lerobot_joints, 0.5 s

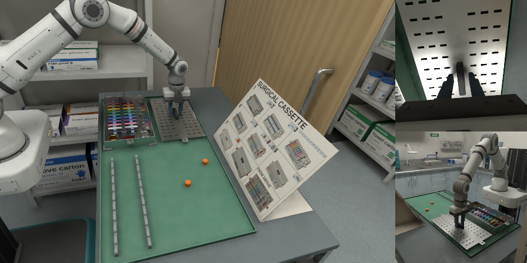R joints -17 50 82 0 48 -73, 664 184 33, 0 0 -100, 100 0 0, 32. Torso joints 533. Base. Camera 436 -720 640, 29 75 -60, 95 -29 10
{"j1.pos": -17.0, "j2.pos": 49.6, "j3.pos": 81.9, "j4.pos": -0.2, "j5.pos": 48.5, "j6.pos": -72.8, "grip.pos": 29, "t1.pos": 532.7, "forward.pos": 0.0, "left.pos": 0.0, "turn_left.pos": 0.0}

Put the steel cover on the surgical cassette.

{"j1.pos": -17.0, "j2.pos": 49.7, "j3.pos": 81.9, "j4.pos": -0.2, "j5.pos": 48.5, "j6.pos": -73.3, "grip.pos": 0, "t1.pos": 532.7, "forward.pos": 0.0, "left.pos": 0.0, "turn_left.pos": 0.0}
